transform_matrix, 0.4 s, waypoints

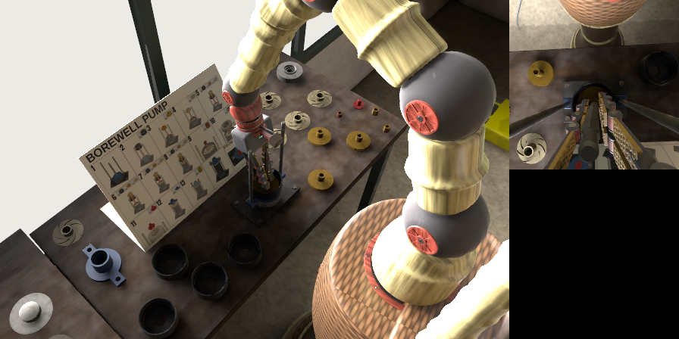R 439 -113 92, -26 3 -97, 16 99 -1, 18. Base. Camera 82 470 1060, 33 -49 -81, -84 -55 -1
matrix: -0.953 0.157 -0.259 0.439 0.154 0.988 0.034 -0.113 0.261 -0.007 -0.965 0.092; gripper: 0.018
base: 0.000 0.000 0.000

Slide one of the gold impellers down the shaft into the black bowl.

matrix: -0.953 0.158 -0.259 0.440 0.155 0.987 0.034 -0.112 0.262 -0.007 -0.965 0.091; gripper: 0.029
